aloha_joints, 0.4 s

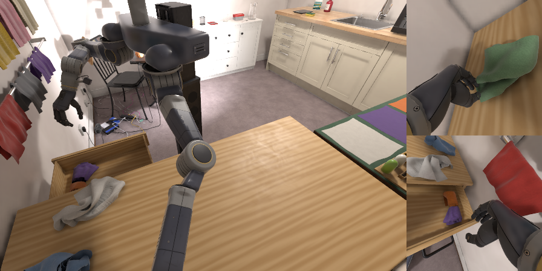R joints 67 85 -91 132 61 -64 43, 386 -149 933, 0 0 -100, 90 44 0, 40, tips 15 19 124, 21 74 125, 4 75 125, -13 75 122, -28 77 109. L joints 69 70 -68 28 82 -45 -36, 519 704 810, 5 8 -100, -95 -30 -7, 11, tips 15 -34 124, 21 -60 125, 4 -61 125, -13 -60 122, -28 -61 109. Torso joints 529. Base. Camera 362 766 1449, -46 -58 -67, -77 64 -3
[1.200, 1.227, -1.183, 0.484, 1.425, -0.788, -0.633, 0.12, 0.015, -0.034, 0.124, 0.021, -0.060, 0.125, 0.004, -0.061, 0.125, -0.013, -0.060, 0.122, -0.028, -0.061, 0.109, 1.170, 1.480, -1.580, 2.298, 1.072, -1.125, 0.753, 0.42, 0.015, 0.019, 0.124, 0.021, 0.074, 0.125, 0.004, 0.075, 0.125, -0.013, 0.075, 0.122, -0.028, 0.077, 0.109, 0.529, 0.000, 0.000, 0.000]

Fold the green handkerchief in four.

[1.255, 1.221, -1.188, 0.556, 1.450, -0.817, -0.661, 0.29, 0.015, -0.025, 0.124, 0.021, -0.069, 0.125, 0.004, -0.069, 0.125, -0.013, -0.070, 0.122, -0.027, -0.071, 0.109, 1.170, 1.478, -1.583, 2.298, 1.068, -1.124, 0.754, 0.42, 0.015, 0.019, 0.124, 0.021, 0.073, 0.125, 0.004, 0.074, 0.125, -0.013, 0.076, 0.122, -0.027, 0.078, 0.109, 0.530, 0.000, 0.000, 0.000]
